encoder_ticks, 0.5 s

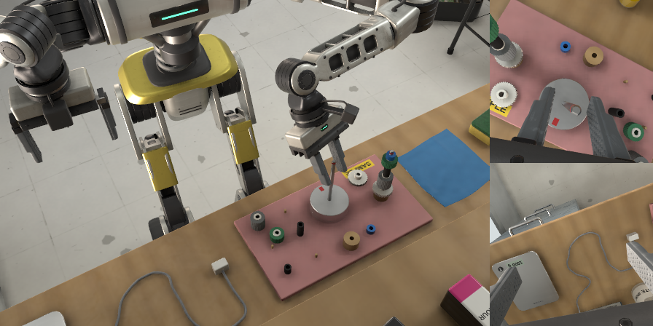R joints 128 55 -96 106 -61 108 -126, 369 -246 338, 0 0 -100, 0 100 0, 110. L joints 90 45 -93 123 -120 93 100, 448 180 136, 45 18 -88, 38 -93 0, 35. Torso joints 380. Base. Camera 992 -152 970, -59 17 -79, 35 94 -6
3507,2679,961,3256,1351,3282,620,110,3068,2561,993,3446,679,3102,3185,35,380,0,0,2048

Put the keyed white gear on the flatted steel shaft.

3507,2678,961,3255,1352,3282,620,110,3134,2593,1050,3460,789,3228,3292,32,379,0,0,2048
